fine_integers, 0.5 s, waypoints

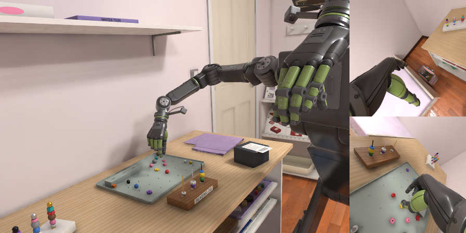R 406 -493 97, 0 1 -100, 76 65 1, 12, tips 15 27 124, 16 65 125, 6 44 74, -10 40 66, -21 39 59. L 509 227 403, 0 0 -100, -100 0 0, 96, tips 15 12 123, 21 -106 124, 4 -106 125, -13 -107 122, -28 -104 102. Base. Camera 934 502 511, -51 -83 -22, -84 53 -7
40589,-49290,9671,-13068,-28509,-175,1180,1535,2749,12433,1557,6506,12534,635,4352,7384,-993,4008,6587,-2098,3903,5923,50913,22678,40295,22207,-22209,-32,9600,1502,1196,12309,2112,-10564,12424,400,-10618,12530,-1256,-10691,12154,-2815,-10436,10223,0,0,0

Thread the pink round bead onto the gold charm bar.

42383,-57877,5506,-19584,-24501,-47,1401,1507,2654,12454,1498,6685,12560,641,4362,7418,-1017,4022,6610,-2066,3895,5941,50912,22692,40294,22209,-22208,-12,9600,1502,1196,12309,2112,-10564,12424,400,-10618,12530,-1257,-10691,12154,-2815,-10435,10223,0,-4,1
